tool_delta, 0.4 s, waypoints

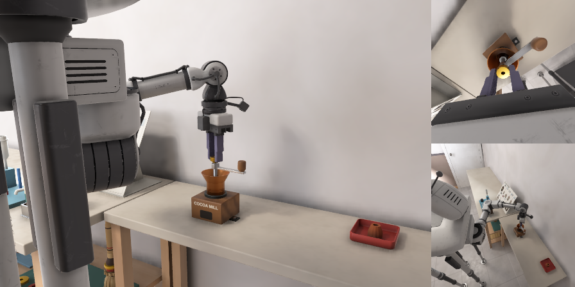R -4 252 994, 0 100 0, 52 0 -86, 27. Base. Camera 425, 0 21 98, 100 1 0

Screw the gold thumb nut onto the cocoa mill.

R500499503500500461515 B500500500
